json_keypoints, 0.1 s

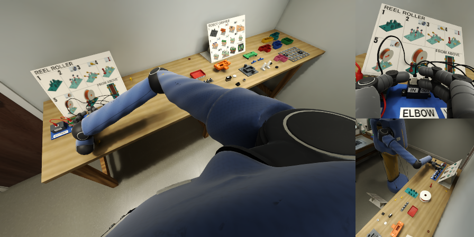R 832 182 915, 98 -16 -8, -15 -98 14, 17, tips 0 -21 159, 15 18 160, -15 19 160. Base. Camera 120 -38 1555, 50 -29 -82, -50 -87 0
{"arm": {"points": [714.1, 200.7, 924.9, 834.9, 199.9, 912.8, 829.5, 163.6, 917.8], "thumb": [0.0, -21.0, 158.8], "index": [15.2, 17.9, 160.0], "middle": [-15.2, 19.1, 159.9]}, "base": [0.0, 0.0, 0.000]}

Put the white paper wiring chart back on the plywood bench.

{"arm": {"points": [712.2, 201.0, 925.3, 833.0, 199.9, 913.3, 827.7, 164.3, 918.2], "thumb": [0.0, -20.5, 158.7], "index": [15.2, 19.3, 160.1], "middle": [-15.2, 19.3, 159.9]}}
